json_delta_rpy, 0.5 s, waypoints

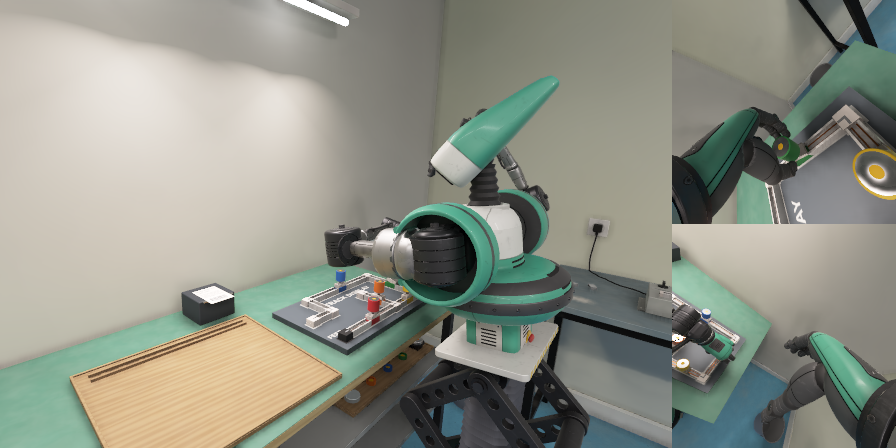R 329 -400 1266, 0 0 -100, 100 0 0, 96, tips 15 -12 123, 21 106 124, 4 106 125, -13 107 122, -28 104 102. L 428 -276 906, 28 -1 -96, 1 100 -1, 38, tips 14 -21 124, 24 -73 125, 6 -74 125, -10 -42 58, -22 -40 53. Base. Camera -231 833 1351, 64 -74 -21, -75 -66 3

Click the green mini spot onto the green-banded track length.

{"right": {"position": {"x": 0.0, "y": 0.2, "z": 0.0}}, "left": {"position": {"x": -10.9, "y": 2.8, "z": 29.9}, "rotation": {"roll": 0.1, "pitch": -0.5, "yaw": 0.0}, "thumb": {"thumb_x": 1.0, "thumb_y": 0.2, "thumb_z": 0.0}, "index": {"index_x": 0.1, "index_y": -0.3, "index_z": 0.0}, "middle": {"middle_x": 0.0, "middle_y": 1.0, "middle_z": 0.0}, "ring": {"ring_x": 0.1, "ring_y": 1.5, "ring_z": 6.2}, "little": {"little_x": 0.1, "little_y": 0.7, "little_z": 5.6}}, "base": {"forward": 0.0, "left": 0.1, "turn_left": 0.0}}
